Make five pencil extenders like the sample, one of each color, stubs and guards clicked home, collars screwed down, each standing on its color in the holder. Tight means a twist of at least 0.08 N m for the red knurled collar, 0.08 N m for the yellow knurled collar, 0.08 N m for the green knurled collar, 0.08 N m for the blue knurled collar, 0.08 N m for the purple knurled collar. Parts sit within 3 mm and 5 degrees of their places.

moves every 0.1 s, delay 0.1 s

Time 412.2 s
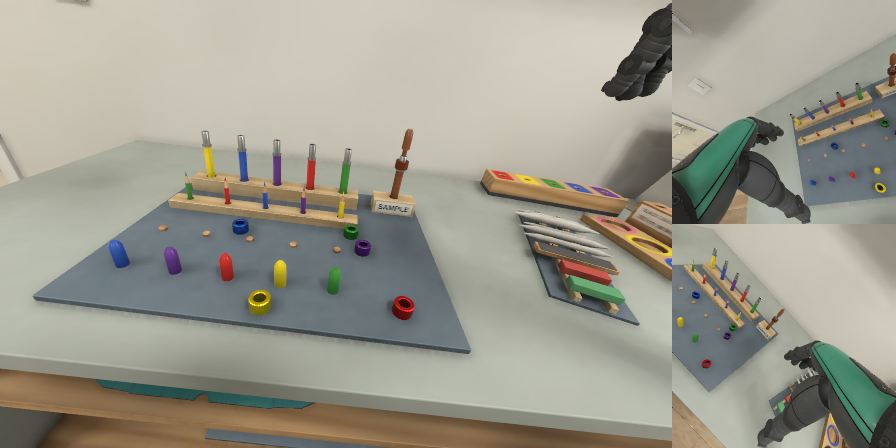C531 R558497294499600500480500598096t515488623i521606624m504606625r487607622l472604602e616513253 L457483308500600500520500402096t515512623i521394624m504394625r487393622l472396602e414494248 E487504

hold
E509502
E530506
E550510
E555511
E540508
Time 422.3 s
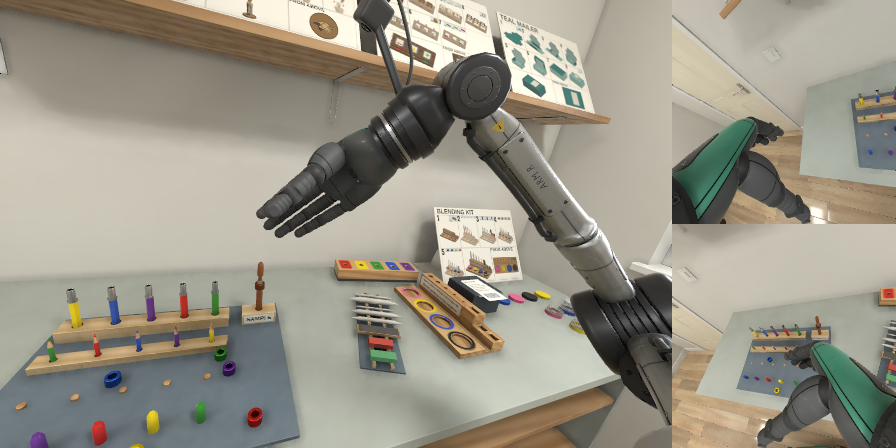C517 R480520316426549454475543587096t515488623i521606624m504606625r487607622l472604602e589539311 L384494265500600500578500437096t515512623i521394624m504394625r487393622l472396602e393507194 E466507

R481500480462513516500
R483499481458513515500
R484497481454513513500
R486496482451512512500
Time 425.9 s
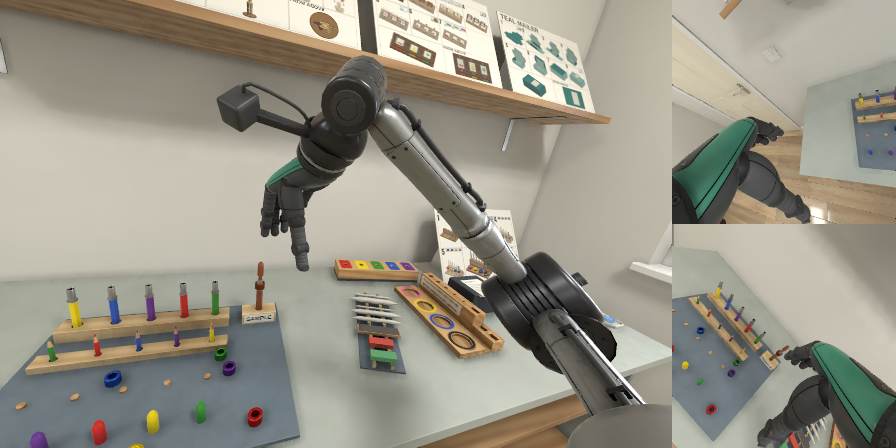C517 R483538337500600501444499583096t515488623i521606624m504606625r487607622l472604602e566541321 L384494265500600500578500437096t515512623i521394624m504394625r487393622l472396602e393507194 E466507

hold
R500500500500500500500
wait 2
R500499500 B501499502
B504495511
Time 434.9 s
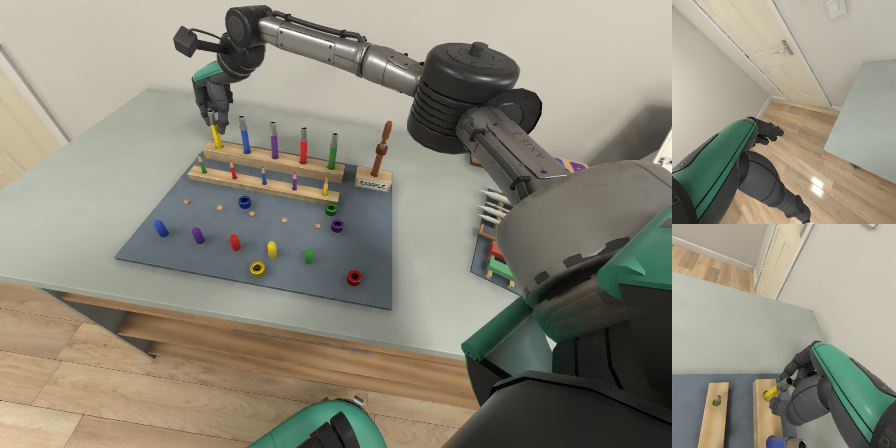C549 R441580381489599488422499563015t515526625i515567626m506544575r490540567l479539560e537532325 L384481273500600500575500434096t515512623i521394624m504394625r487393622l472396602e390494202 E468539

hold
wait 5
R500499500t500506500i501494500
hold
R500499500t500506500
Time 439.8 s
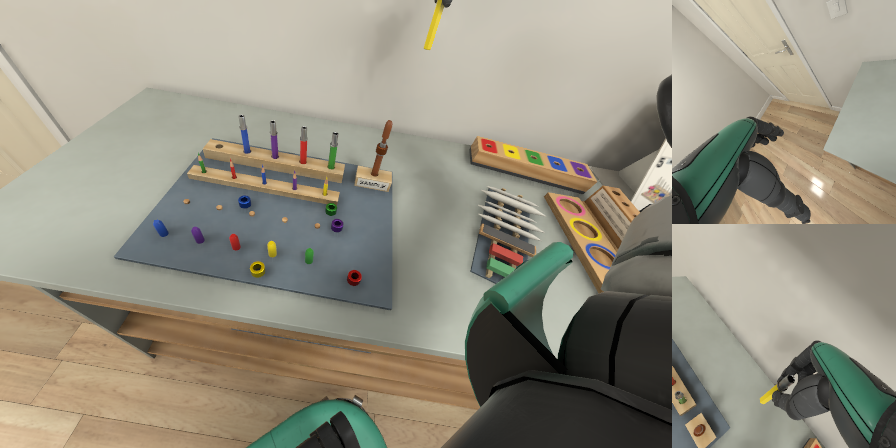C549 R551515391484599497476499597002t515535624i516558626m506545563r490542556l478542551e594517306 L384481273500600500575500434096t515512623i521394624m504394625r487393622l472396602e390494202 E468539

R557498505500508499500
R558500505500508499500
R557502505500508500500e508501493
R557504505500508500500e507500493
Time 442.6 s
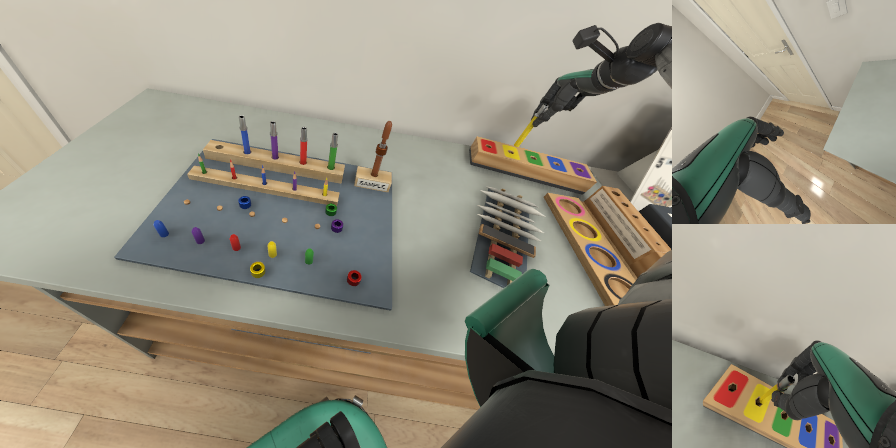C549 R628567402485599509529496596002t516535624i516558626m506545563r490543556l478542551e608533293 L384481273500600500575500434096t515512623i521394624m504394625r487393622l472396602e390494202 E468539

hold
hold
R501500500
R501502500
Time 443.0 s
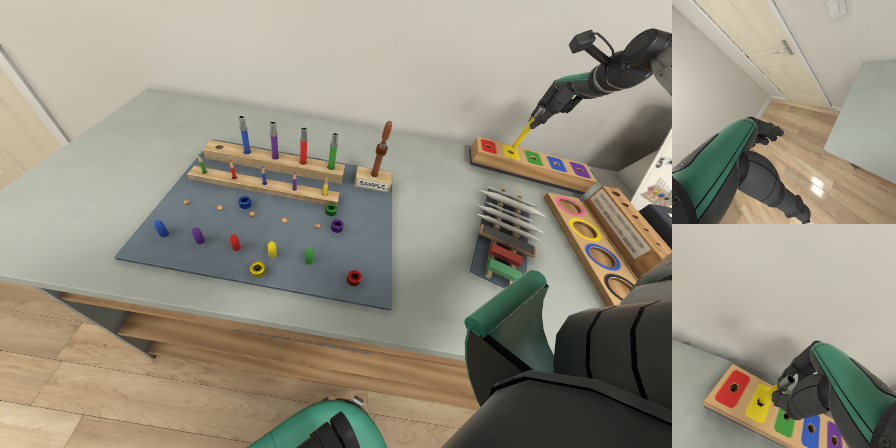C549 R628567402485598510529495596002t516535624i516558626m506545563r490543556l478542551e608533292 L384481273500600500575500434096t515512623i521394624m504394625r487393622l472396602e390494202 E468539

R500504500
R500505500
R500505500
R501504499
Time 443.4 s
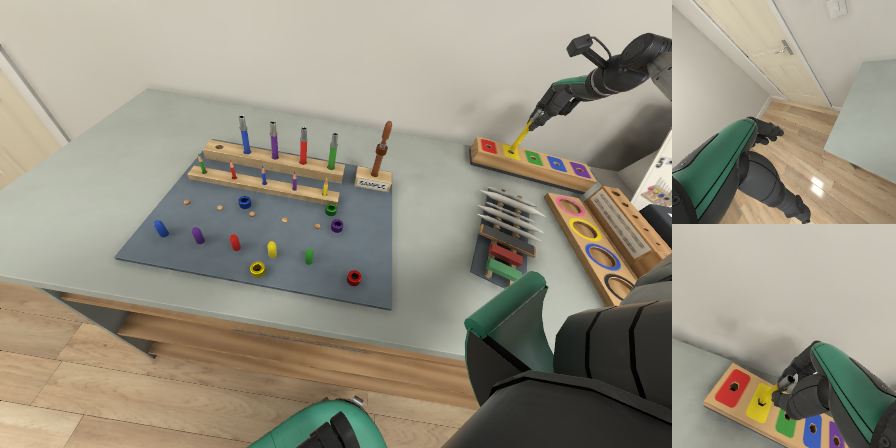C549 R628569402485598510529495596002t516535624i516558626m506545563r490543556l478542551e608533292 L384481273500600500575500434096t515512623i521394624m504394625r487393622l472396602e390494202 E468539

R501504500
R501505500
R500505500
R500505500
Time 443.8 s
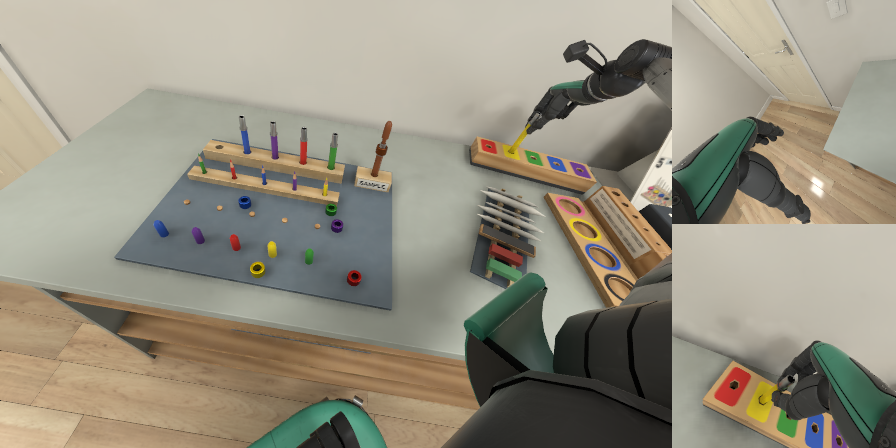C549 R629571402485598510529495596002t516535624i516558626m506545563r490543556l478542551e609533292 L384481273500600500575500434096t515512623i521394624m504394625r487393622l472396602e390494202 E468539

R500503500
hold
R500500499
Rt500510497i502489496
R500501500
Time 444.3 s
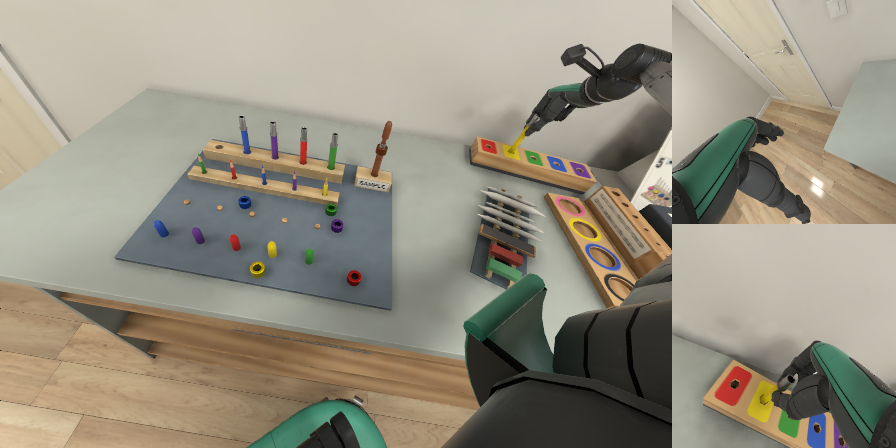C549 R629572402485598510529495596002t516535624i516558626m506545563r490543556l478542551e609533292 L384481273500600500575500434096t515512623i521394624m504394625r487393622l472396602e390494202 E468539

R500506500
R500511500
R500514500
R500513500
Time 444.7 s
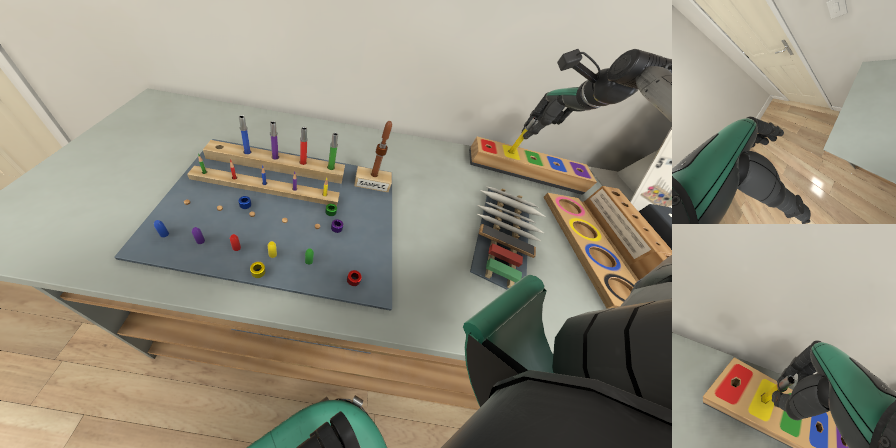C549 R629575402485598510529495596002t515535624i516558625m506545563r490543556l478542551e609534292 L384481273500600500575500434096t515512623i521394624m504394625r487393622l472396602e390494202 E468539

R500510499
R500506499
hold
hold
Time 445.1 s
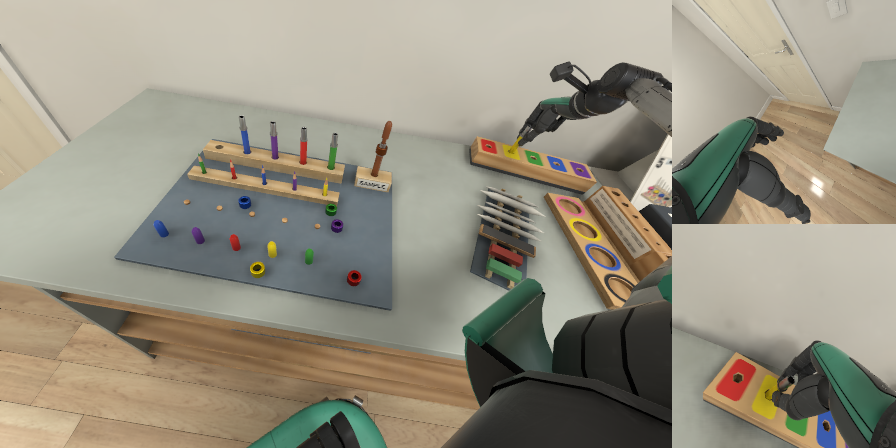C549 R629579402485598510529495595002t515535624i516558625m506545563r490543556l478542551e609534292 L384481273500600500575500434096t515512623i521394624m504394625r487393622l472396602e390494202 E468539

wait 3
Rt501505499i501494499
R500499500t500501500i500499500
R500497500t500499500i500501500
R500496500t500499500i500502500
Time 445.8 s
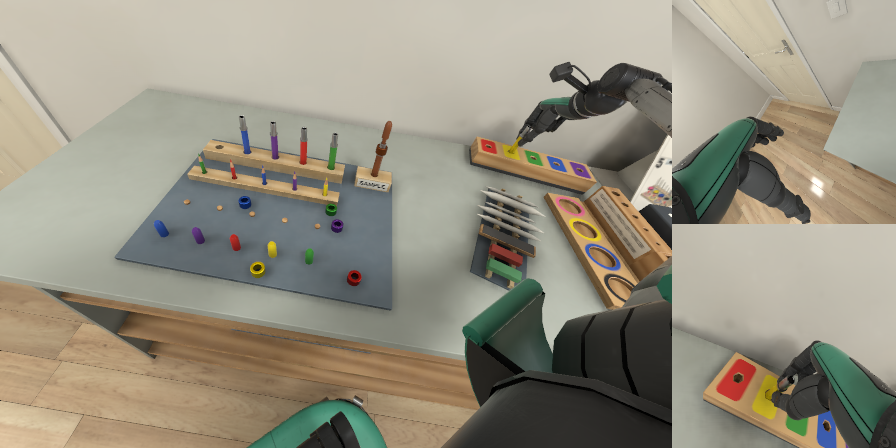C549 R629579402485598510529495596004t515534625i516559626m506545563r490543556l478542551e609534292 L384481273500600500575500434096t515512623i521394624m504394625r487393622l472396602e390494202 E468539

R500492500t500498499i500502499
R499485500t500497500i499503500
R495472500t500493500i499507500m500498503r500499502l501498502
R487463499500498500500i499506500m500499504r500498506l501497503
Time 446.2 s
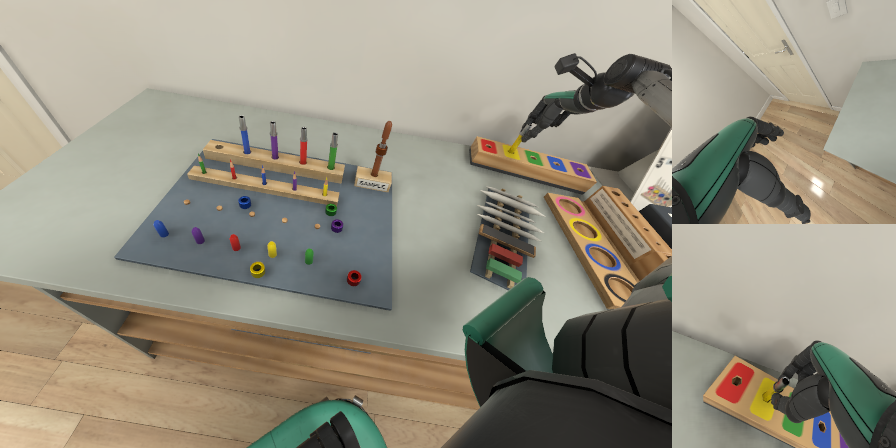C549 R628572402485598510529495595009t515530624i515563626m506545563r490542556l478542551e609533291 L384481273500600500575500434096t515512623i521394624m504394625r487393622l472396602e390494202 E468539

R470471496499494500500t500496500m500499508r500499505l501498506
R455486493499491500500r500499503
R447495492499489500500r500500502l500500503
R446497492499489500500m500500502r500500502l500500502e505504494
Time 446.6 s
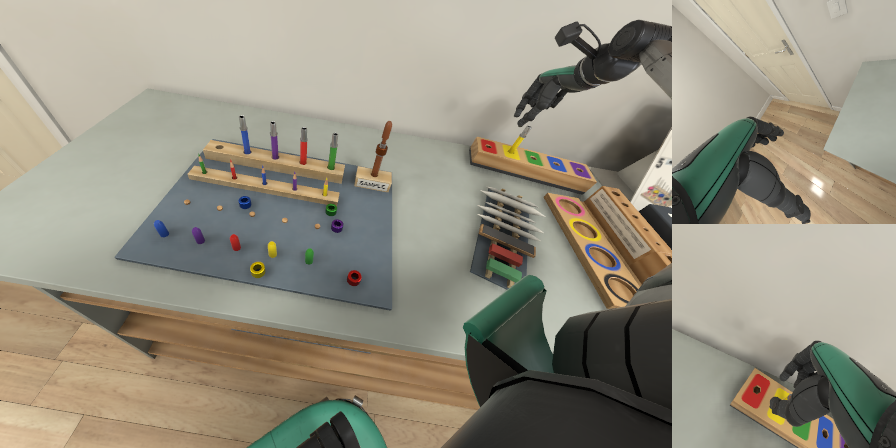C549 R611564399485599508518495598014t515526624i515567626m507543571r490541562l479539557e611533288 L384481273500600500575500434096t515512623i521394624m504394625r487393622l472396602e390494202 E468539

R445498493499489500500m500500502r500500502l500500502e503504497
R445499493499489500500m500500502r500500502e501502500
R445498492499489501500m500500502r500500502l500500502e499499502
R445499492499489501500r500500502e498498504
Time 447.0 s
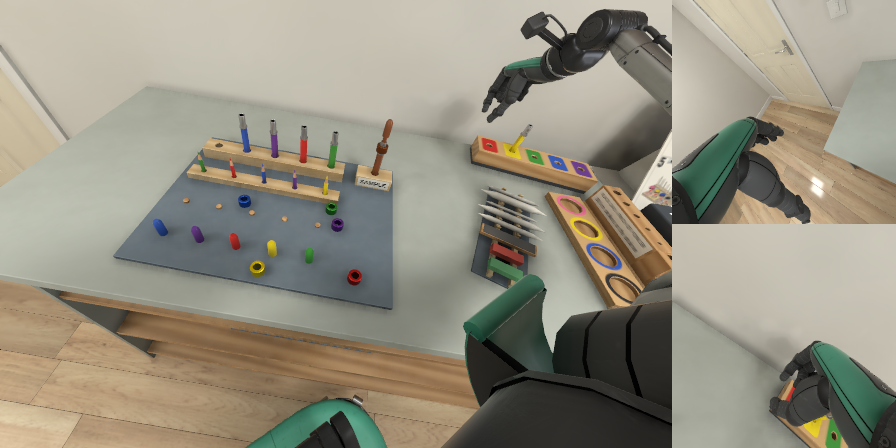C549 R588563396485599504503496600014t515526624i515567626m507543573r490541564l478539559e611534287 L384481273500600500575500434096t515512623i521394624m504394625r487393622l472396602e391494202 E468539

R446499492500489500500e496498506
R445499493500489500500r500499501e495497509
R445499493499489500500e493497511
R446499492499489501500
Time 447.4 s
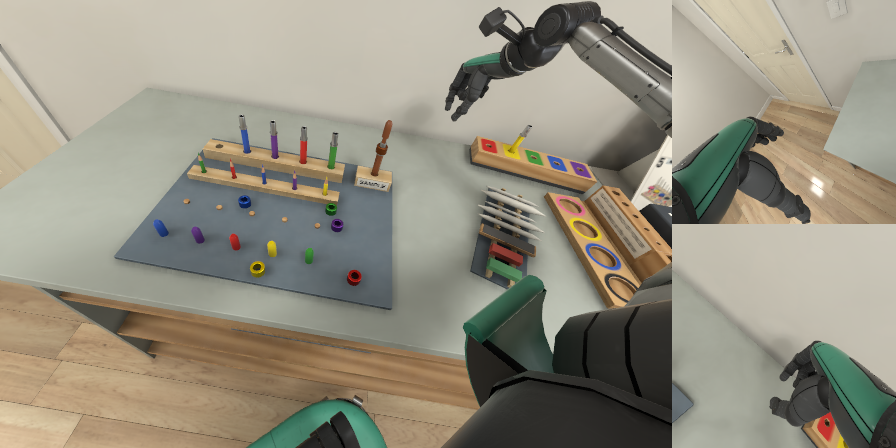C549 R565563393485599502487496599014t515526624i515567626m507543574r490540566l478539560e609533291 L384481273500600500575500434096t515512623i521394624m504394625r487393622l472396602e390494202 E468539

R446500492499489500500
R446499492499490500500
R446499492500490500500
R446499493500489500500
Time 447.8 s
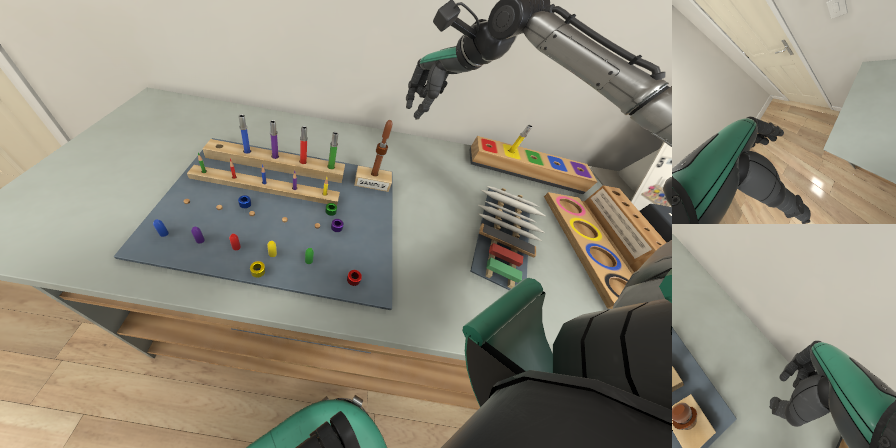C549 R542563389485599498472497596014t515526624i515567626m507543574r490540566l478539560e604531298 L384481273500600500575500434096t515512623i521394624m504394625r487393622l472396602e391494202 E468539

R446500493500489500500e483492520
R446500492499489500500e481490521
R446499492500489501500e479490520
R446501492500490500500
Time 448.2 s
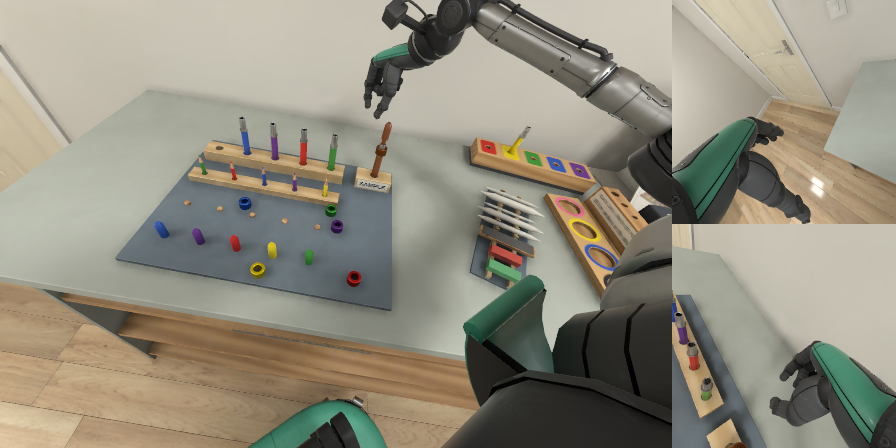C549 R519563386486599495457498590014t515526624i515567626m507543574r490540566l478539560e596528307 L384482273500600500575499434096t515512623i521394624m504394625r487393622l472396602e390495202 E468539

R445500493500490500500
R445500493499489500500
R446500493500489500500
R447501492500490500500
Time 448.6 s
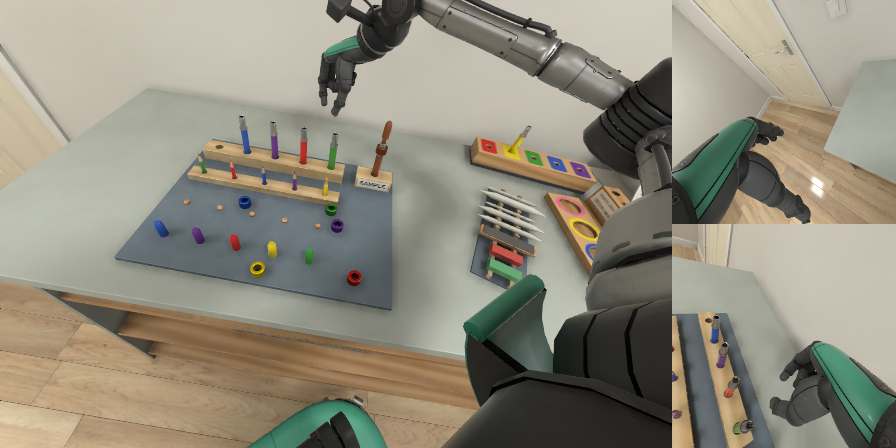C549 R496563383488599492443499582014t515526624i515567626m507543574r490540566l478539560e584525315 L384481273500600500575500434096t515512623i521394624m504394625r487393622l472396602e390494202 E468539

R446501492500490501500e464494517
R446502492500489500500e462494515
R446501493500489500500e460497513
R447503493500490500500e458498511
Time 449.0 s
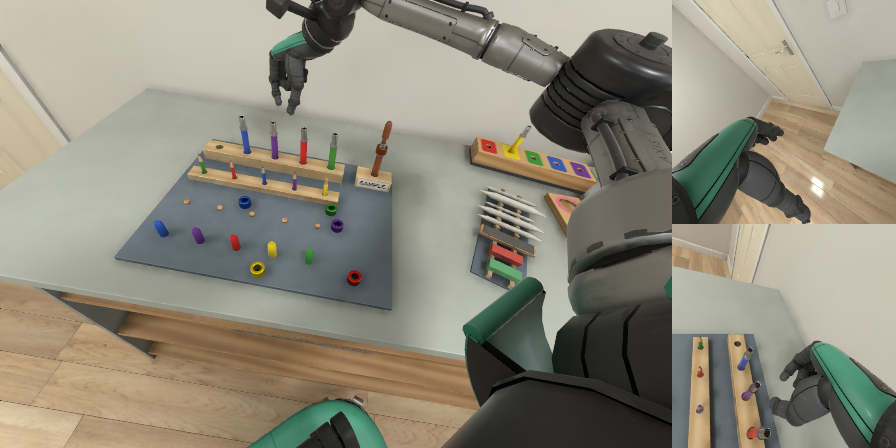C549 R473564380489599490431500572014t515526624i515567626m507543574r490540566l478539560e567524322 L384481273500600500575500434096t515512623i521394624m504394625r487393622l472396602e390494202 E468539

R456503494500490500500
R468504495500490500500
R484503497500494501500
R495501499
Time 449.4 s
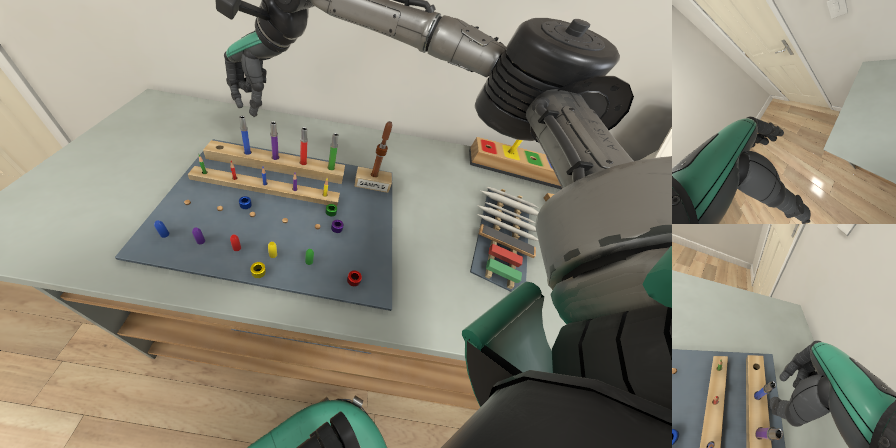C549 R459566378491599488422501563014t515526624i515567626m507543574r490540566l478539560e555524325 L384482273500600500575499434096t515512623i521394624m504394625r487393622l472396602e391494202 E468539

hold
hold
R498507501
R496515502
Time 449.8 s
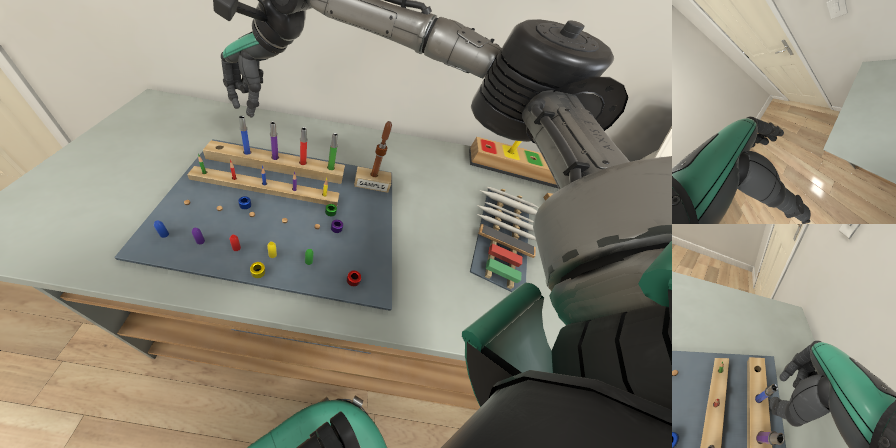C549 R458567378490599488422500563014t515526624i515567626m507543574r490540566l478539560e555525325 L384482273500600500575500434096t515512623i521394624m504394625r487393622l472396602e390494202 E468539

R497520502
R499520501500500501500
R500521499
R500520499
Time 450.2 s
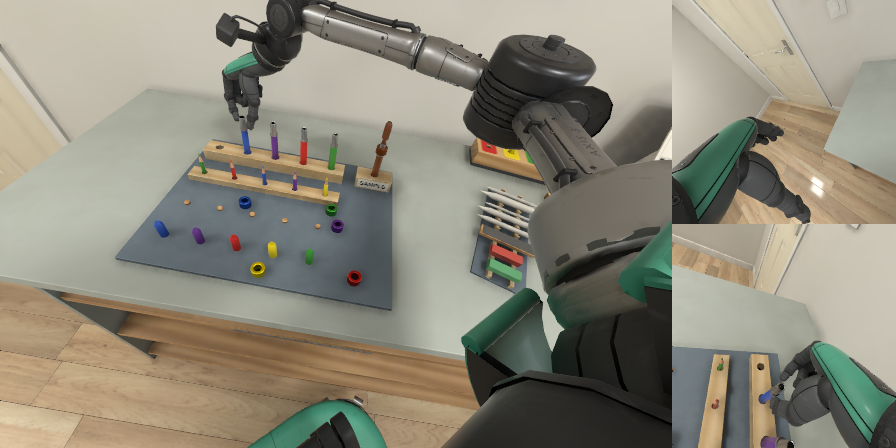C549 R457576378490599488422499563014t515526624i515567626m507543574r490540566l478539560e554529325 L384482273500600500575500434096t515512623i521394624m504394625r487393622l472396602e390494202 E468539

R500515500
R500509500
hold
hold
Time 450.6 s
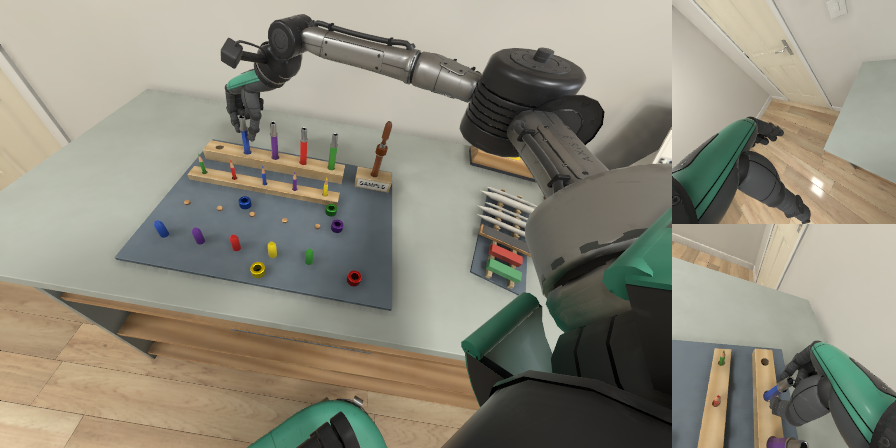C549 R457580378490599488422499563014t515526624i515567626m507543574r490540566l478539560e554531325 L384482273500600500575500434096t515512623i521394624m504394625r487393622l472396602e390494202 E468539

hold
Rt500505500i500494500
R501500500
Rt500505500
Rt500505500i501494500
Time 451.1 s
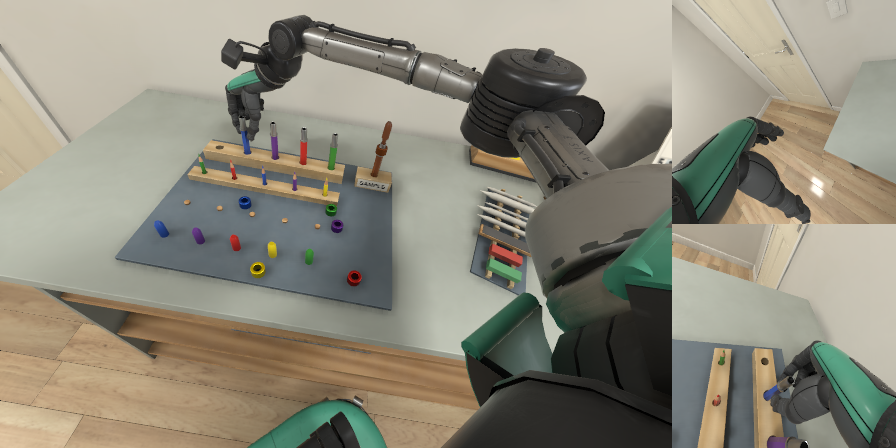C549 R458580379490599488422499563007t515531624i515562626m507543574r490540566l478539560e554531325 L384482273500600500575500434096t515512623i521394624m504394625r487393622l472396602e390494202 E468539

Rt500504500i501494500
Rt500505500i501494500
Rt500501499i500497499
Rt501506498i501494498m500500499r500500499l501500499
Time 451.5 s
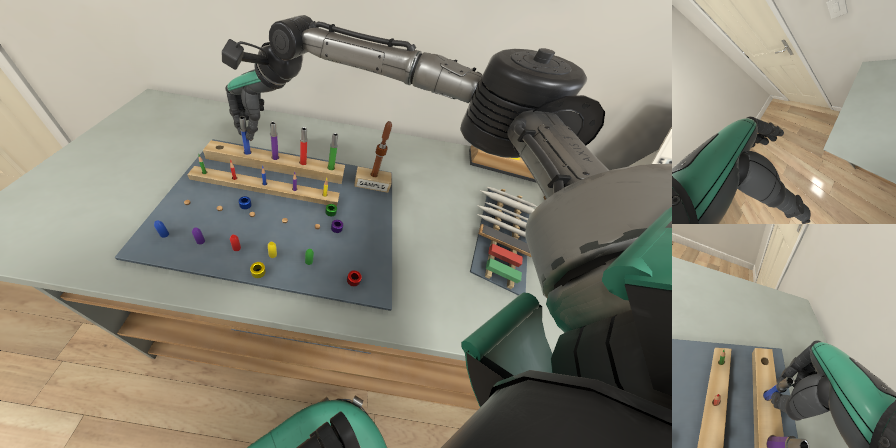C549 R458580379490599488422499563003t515533625i516558626m507543574r490540566l478539560e554531325 L384482273500600500575500434096t515512623i521394624m504394625r487393622l472396602e390494202 E468539

Rt501510496i502490496m500500497r500500497l501500497
Rt501511497
Rm500500497r500500497
Ri501490497m500500497r500500497l501500497
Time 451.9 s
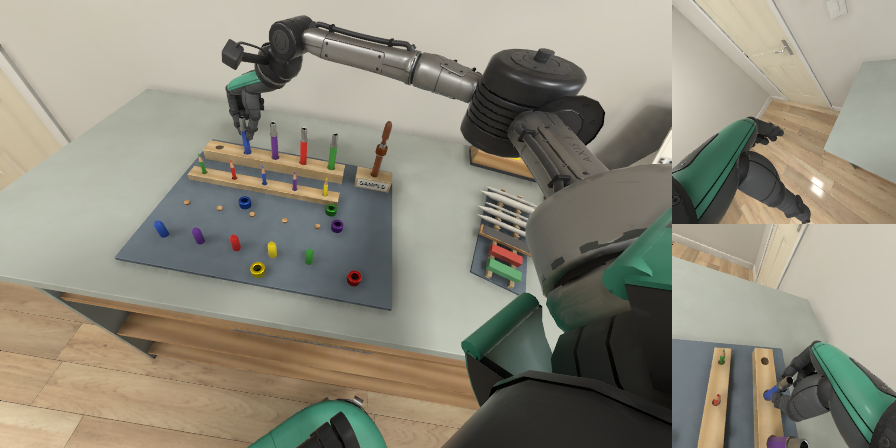C549 R458580379490599488422499563002t515534624i517557625m507543571r490540563l479539557e554531325 L384482273500600500575500434096t515512623i521394624m504394625r487393622l472396602e390494202 E468539

Rm500500497
Rm500500497r500500497
Rm500500497r500500497l500500498
hold
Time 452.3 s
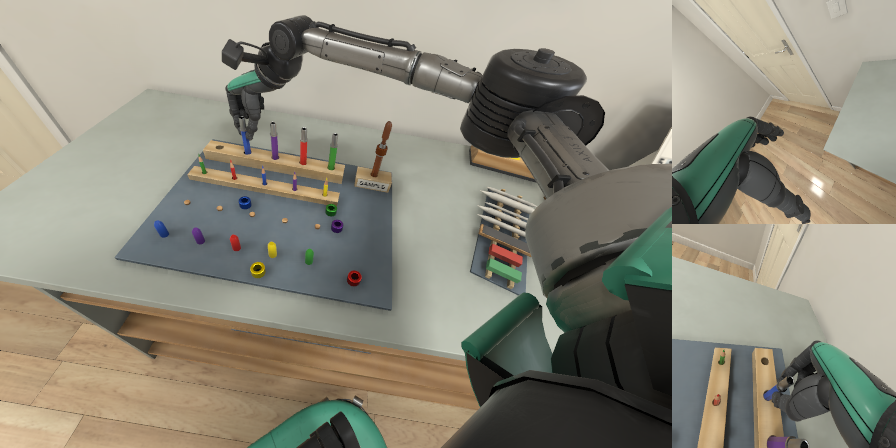C549 R458580379490599488422499563002t515534624i516557626m507544567r490540560l479539554e554531325 L384482273500600500575500434096t515512623i521394624m504394625r487393622l472396602e390494202 E468539

Rm500500497r500501498l500500498
R500497500
R500494500
R500482500m500501498r500501499l500501499e499490500
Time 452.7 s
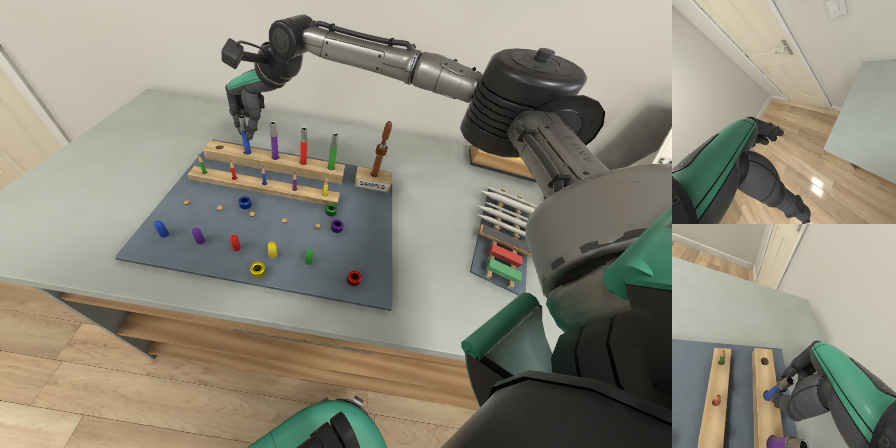C549 R458579379490599488422499563002t515534624i516557626m507544564r490540558l479539553e554530325 L384482273500600500575500434096t515512623i521394624m504394625r487393622l472396602e390494202 E468539

R500466500e500485499
R500453500e498483499
R500450500r499501499l500501499e496482498
R499450500e493481498
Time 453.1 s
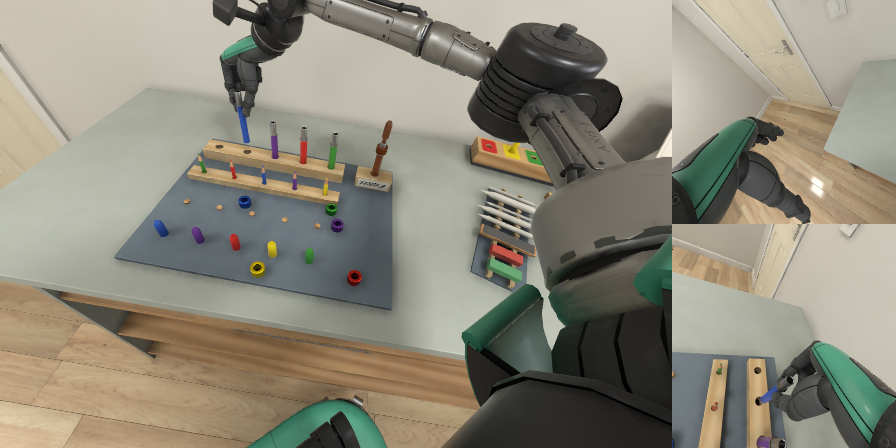C549 R458562379489599488422499563002t515534624i516557626m507545563r490541557l478540552e554523325 L384481273500600500575500434096t515512623i521394624m504394625r487393622l472396602e390494202 E468539

R500451500e493481497
R500462499r500502499l500501500
R500480500
R500496500
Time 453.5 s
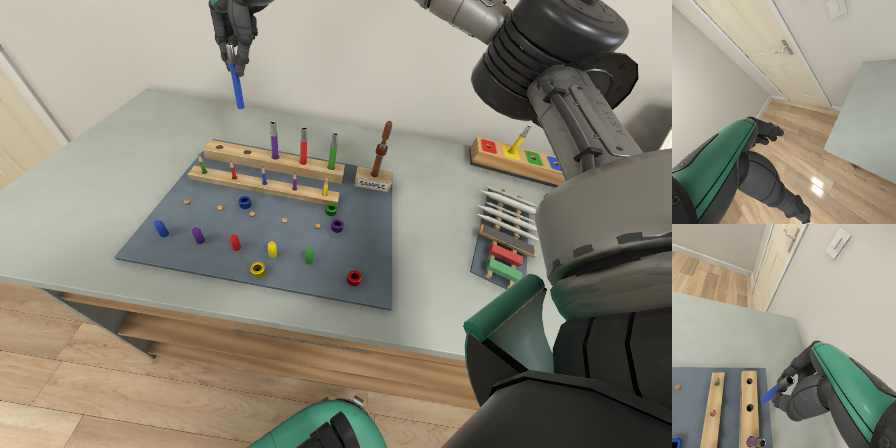C549 R458547378490599488422499563002t515534624i516557626m507545563r490543556l478542551e551518324 L384481273500600500575500434096t515512623i521394624m504394625r487393622l472396602e390494202 E468539

hold
hold
hold
hold
B496495501
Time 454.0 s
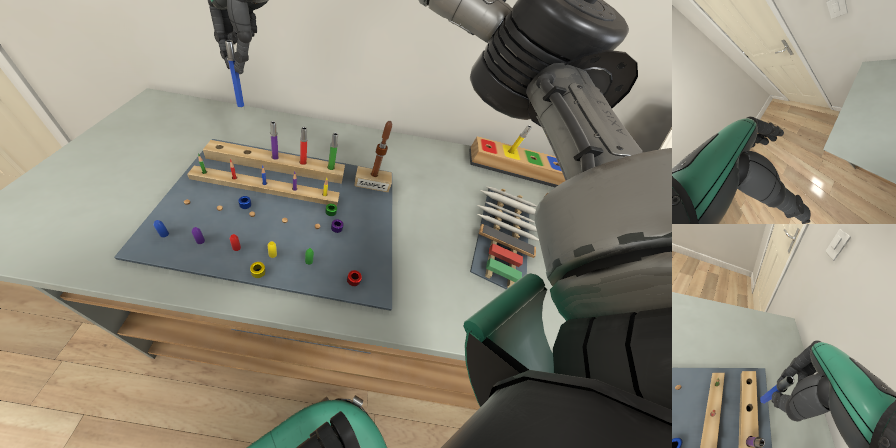C549 R457547378490599488422499563002t515534624i516557626m507545563r490543556l478542551e551518324 L384481273500600500575500434096t515512623i521394624m504394625r487393622l472396602e390494202 E468539

B489487501
B482477502
B476470502
B471465503
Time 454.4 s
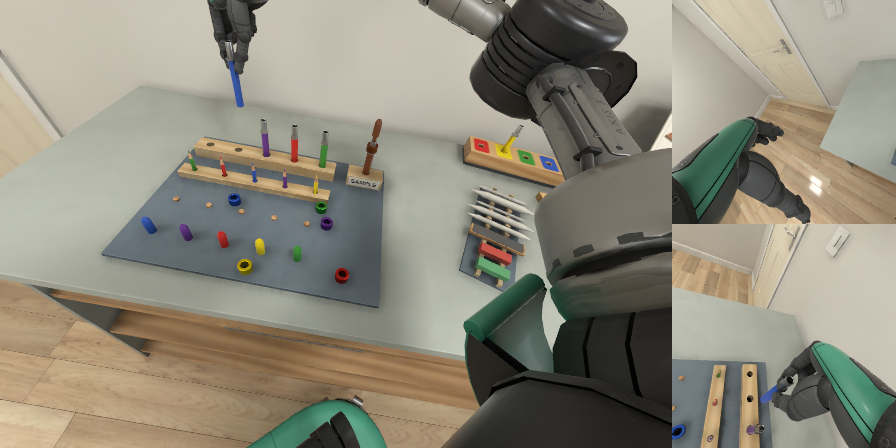C549 R458547378490599488422500563002t515534624i516557626m507545563r490543556l478542551e552518324 L384482273501600500575499434096t515512623i521394624m504394625r487393622l472396602e391494202 E468539

B468463503
B469462504
B471465503
B475470502
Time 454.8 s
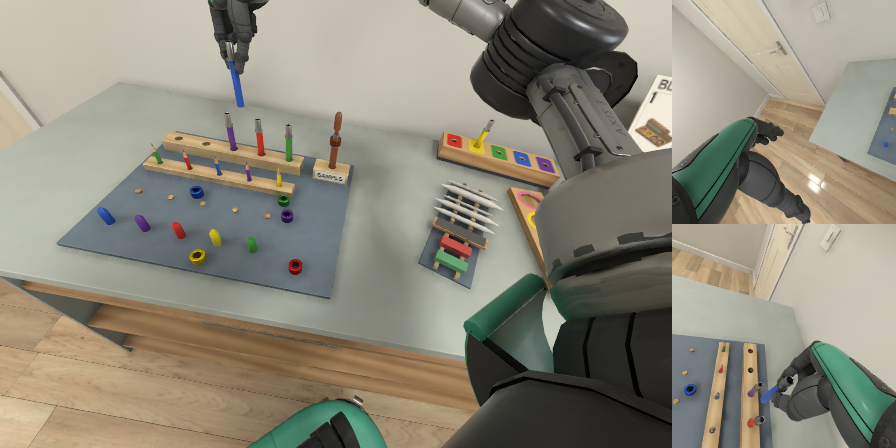C549 R457547378489599488422499563002t515534624i516557626m507545563r490543556l478542551e551518324 L384481273500600500575500434096t515512623i521394624m504394625r487393622l472396602e390494202 E468539

B481477502
B489486502
hold
hold
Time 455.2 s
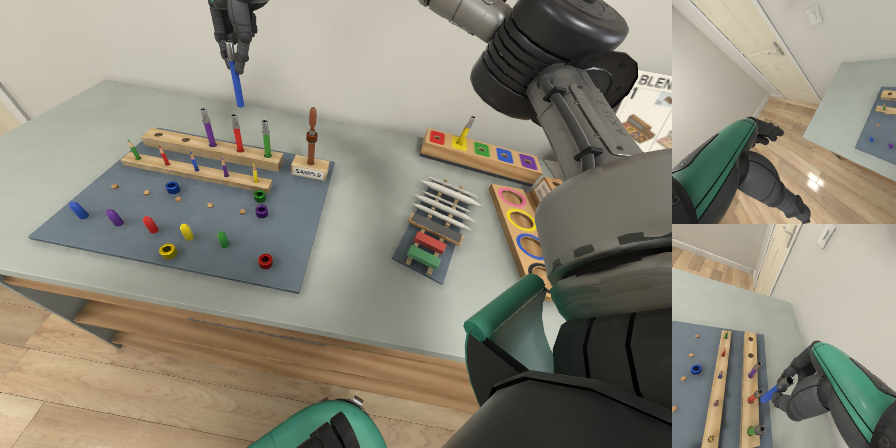C549 R457547379489599488422499563002t515534624i516557626m507545563r490543556l478542551e550518324 L384481273500600500575500434096t515512623i521394624m504394625r487393622l472396602e389494202 E468539

hold
hold
hold
hold
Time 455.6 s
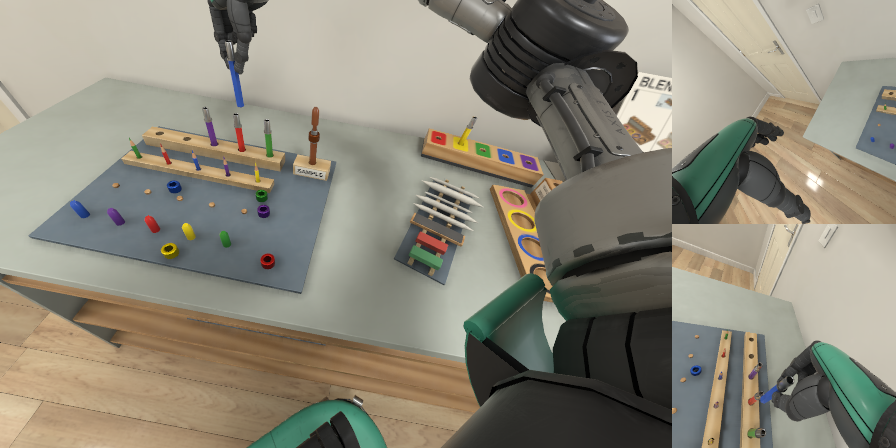C549 R457547378490599488422499563002t515534624i516557626m507545563r490543556l478542551e551518324 L384481273500600500575500434096t515512623i521394624m504394625r487393622l472396602e390494202 E468539

hold
R499500500
hold
hold
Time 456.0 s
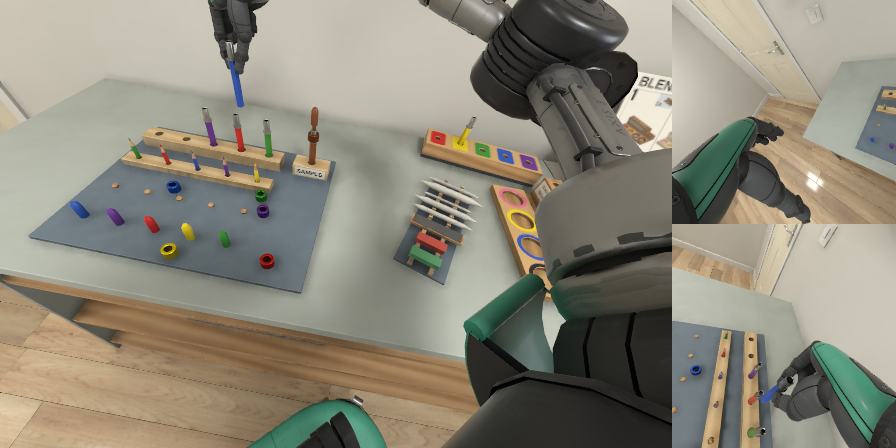C549 R458547378490599488422499563002t515534624i516557626m507545563r490543556l478542551e551518324 L384482273500600500575499434096t515512623i521394624m504394625r487393622l472396602e391494202 E468539

R523499502500504500500
R546499504500509500500
R558499505500512500500
R557499504500511500500
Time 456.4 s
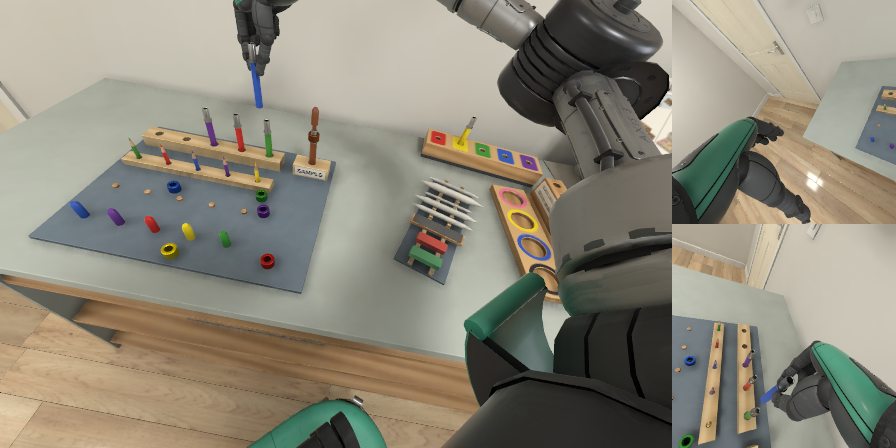C549 R472547380488599490429499571002t515534624i516557626m507545563r490543556l478542551e565519322 L384481273501600500575499434096t515512623i521394624m504394625r487393622l472396602e390494202 E468539

R556499505500511500500e544502486
R555499505499511500500
R555499504499511500500
R555500505499510500500
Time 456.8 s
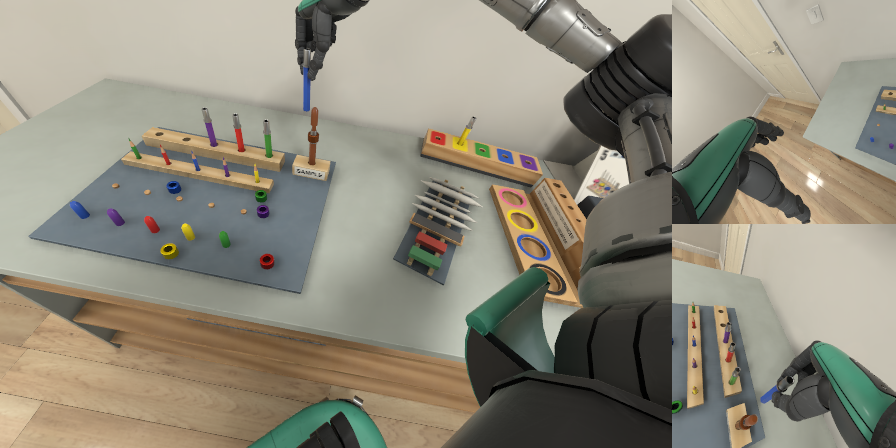C549 R496547382486599492442499581002t515534624i516557626m507545563r490543556l478542551e582521316 L384482273501600500575499434096t515512623i521394624m504394625r487393622l472396602e390494202 E468539

R556500505500510499500
R555500505500511499500
R555499505500511500500
R555499505500511500500
